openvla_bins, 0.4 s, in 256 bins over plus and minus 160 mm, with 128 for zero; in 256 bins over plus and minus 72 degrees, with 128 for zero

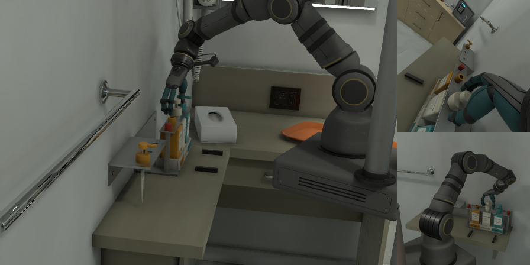R -65 -66 1594, -5 95 31, -45 25 -85, 50, tips 12 8 104, 18 70 105, 4 71 105. Base. Camera 571, 5 -95 -30

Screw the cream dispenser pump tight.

131 129 128 129 99 118 160 128 128 128 128 128 128 128 128 128 128 128 128
